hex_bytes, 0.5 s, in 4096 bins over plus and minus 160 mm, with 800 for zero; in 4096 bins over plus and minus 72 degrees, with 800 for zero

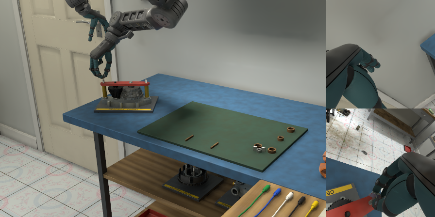R -270 536 1695, -1 100 0, -86 -1 -52, 7, tips 15 37 123, 24 59 125, 6 59 125, -10 43 55. L -322 461 2059, 0 100 1, -70 1 -72, 96, tips 15 12 123, 21 -106 124, 4 -106 125, -13 -107 122. Base. Camera 1473, -2 38 92, 100 5 0

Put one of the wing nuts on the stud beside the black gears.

80B7F486C7C87F3806FFF800800800800800800800800800800800800800800800800800800000800800800800800800800800800800800800800800800
